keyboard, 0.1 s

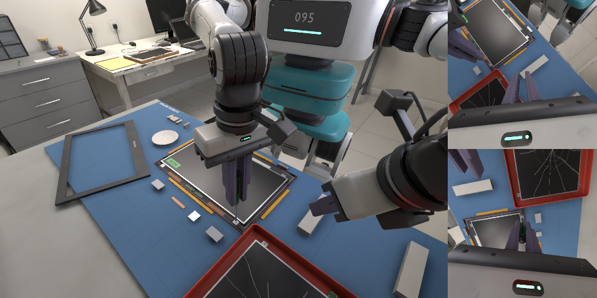R 16 342 293, 0 100 0, -88 0 -48, 13. L 167 324 250, -14 87 48, 96 0 28, 16. Base. Camera 443, -1 61 79, 100 2 0

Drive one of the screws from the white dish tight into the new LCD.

R> r1 q11 x13
